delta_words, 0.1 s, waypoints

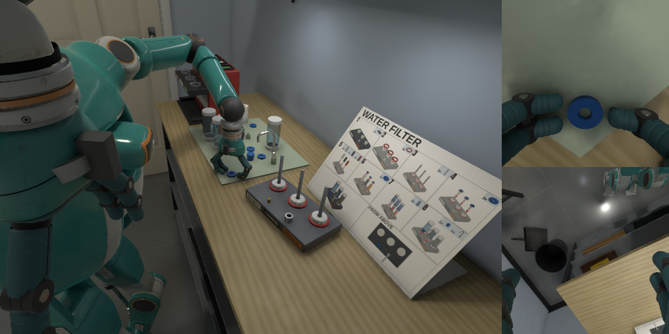R -132 221 163, 0 100 0, 4 0 100, 126, tips 0 -75 146, 12 74 147, -12 74 147. L -39 563 784, 0 100 0, 90 0 -43, 38, tips 0 28 129, 12 -27 130, -12 -27 131. Base. Camera 571, 3 56 83, 100 -5 0

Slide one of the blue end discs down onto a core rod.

R right 0 tipaway 0 L right 0 tipaway 0 close 6t500495500i500503500m500504500 B500500500
